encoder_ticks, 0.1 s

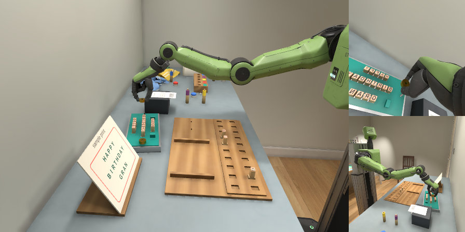R joints 65 0 44 -72 0, 774 -153 113, 0 0 -100, 100 1 0, 9, tips 15 30 124, 15 65 125, 6 44 63, -10 42 56. Torso joints 616. Base. Camera 563 780 482, 8 -90 -42, -100 -9 3
2791,2046,2545,1230,2045,9,15,30,124,15,65,125,6,44,63,-10,42,56,616,0,0,2048

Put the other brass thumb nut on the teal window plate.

2789,2046,2551,1227,2044,0,16,45,120,17,51,121,6,44,63,-10,41,57,616,9,0,2024
